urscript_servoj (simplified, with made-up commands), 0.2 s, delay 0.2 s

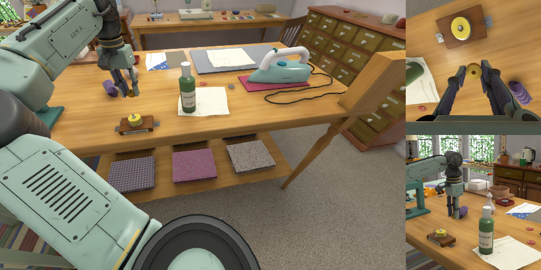R joints -61 114 84 73 -112 -102 -5, 761 205 102, 1 0 -100, 19 98 0, 31. Torso joints 591. Base. Camera 235 -8 415, 67 -7 -74, -10 -100 0
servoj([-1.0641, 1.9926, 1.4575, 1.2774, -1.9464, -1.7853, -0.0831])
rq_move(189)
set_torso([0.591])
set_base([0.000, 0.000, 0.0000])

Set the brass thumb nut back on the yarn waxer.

servoj([-1.1721, 2.0347, 1.4323, 1.4186, -2.0146, -1.7572, -1.0223])
rq_move(255)
set_torso([0.590])
